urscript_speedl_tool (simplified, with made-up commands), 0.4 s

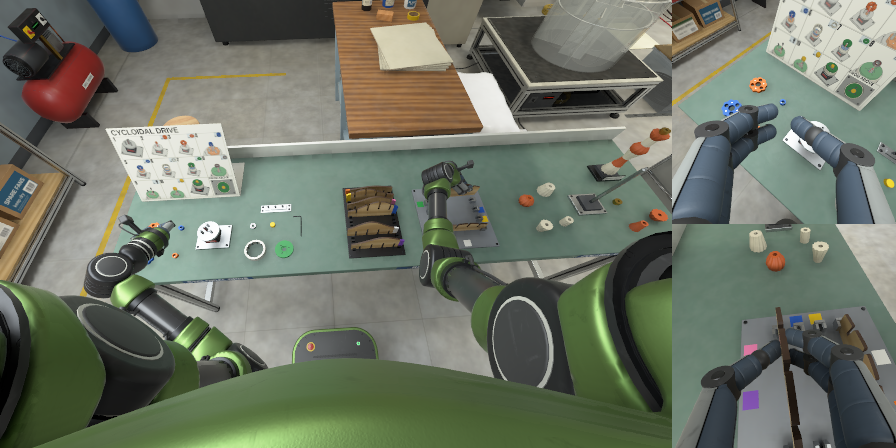R 499 788 577, 78 62 -2, 1 -4 -100, 0, tips 0 -9 145, 12 8 146, -12 8 146. L -531 664 329, -47 64 60, 79 0 62, 13, tips 0 15 145, 12 -14 146, -12 -14 146. Base. Camera 920, 0 89 46, 100 0 0

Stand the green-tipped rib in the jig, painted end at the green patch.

right: speedl(in_tool([-0.002, -0.009, 0.039, 0.00, 0.00, 0.00]), a=5)
right: rq_move(255)
right: set_thumb([0.000, 0.000, 0.000])
right: set_index([0.000, 0.000, 0.000])
right: set_middle([0.000, 0.000, 0.000])
left: speedl(in_tool([0.000, 0.001, 0.000, 0.00, 0.00, 0.00]), a=5)
left: rq_move(229)
left: set_thumb([0.000, 0.000, 0.000])
left: set_index([0.000, 0.000, 0.000])
left: set_middle([0.000, 0.000, 0.000])
set_base([0.000, 0.000, 0.000])
